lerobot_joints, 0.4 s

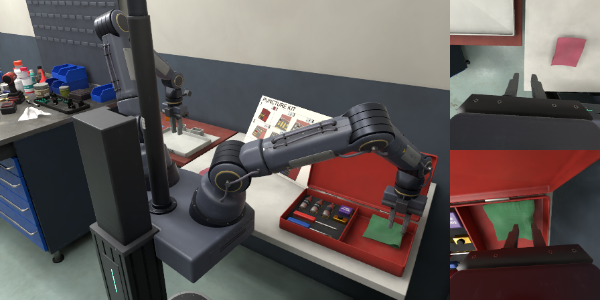R joints 58 48 30 74 -47 57 -20, 444 -551 55, 0 0 -100, 8 -100 0, 26. L joints 20 8 3 123 -28 46 2, 332 328 183, 0 0 -100, 2 -100 0, 26. Torso joints 583. Base. Camera -520 -688 741, 67 59 -45, 65 -76 -2
{"right_j1.pos": 58.4, "right_j2.pos": 48.3, "right_j3.pos": 29.9, "right_j4.pos": 74.3, "right_j5.pos": -46.5, "right_j6.pos": 56.6, "right_j7.pos": -19.5, "right_grip.pos": 24, "left_j1.pos": 20.4, "left_j2.pos": 8.3, "left_j3.pos": 2.6, "left_j4.pos": 122.6, "left_j5.pos": -27.5, "left_j6.pos": 46.3, "left_j7.pos": 2.0, "left_grip.pos": 23, "t1.pos": 582.9, "forward.pos": 0.0, "left.pos": 0.0, "turn_left.pos": 0.0}

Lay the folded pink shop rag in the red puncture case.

{"right_j1.pos": 54.3, "right_j2.pos": 41.8, "right_j3.pos": 28.5, "right_j4.pos": 88.7, "right_j5.pos": -46.6, "right_j6.pos": 51.3, "right_j7.pos": -9.0, "right_grip.pos": 26, "left_j1.pos": 20.4, "left_j2.pos": 8.3, "left_j3.pos": 2.6, "left_j4.pos": 122.5, "left_j5.pos": -27.5, "left_j6.pos": 46.3, "left_j7.pos": 2.0, "left_grip.pos": 23, "t1.pos": 582.9, "forward.pos": 0.1, "left.pos": 0.1, "turn_left.pos": 0.0}
